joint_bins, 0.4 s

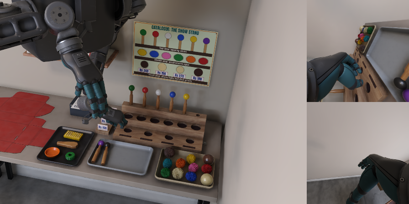R joints 94 68 -76 139 -110 89 -110, 422 -201 668, 0 0 -100, 100 0 0, 96, tips 15 -12 123, 21 106 124, 4 106 125, -13 107 122. L joints -53 13 -35 92 107 82 -83, -30 256 131, -25 51 -82, -84 -53 -8, 19, tips 15 -30 124, 23 -64 125, 6 -64 125, -10 -40 66. Torso joints 659. Base. Camera 1091 -641 1170, -60 60 -53, 68 73 7

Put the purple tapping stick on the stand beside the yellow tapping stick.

128 128 128 128 128 128 128 255 128 128 128 128 128 128 128 128 128 128 128 128 126 130 112 117 115 99 191 49 128 128 128 128 128 128 128 128 128 128 128 128 128 128 128 128
